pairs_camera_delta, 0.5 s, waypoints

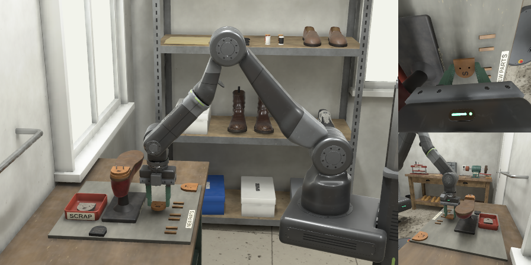R -131 225 1725, 0 95 32, 100 3 -9, 48. Camera 817, 0 -95 -32

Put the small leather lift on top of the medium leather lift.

position x=-15 y=-134 z=-48 grip=-12
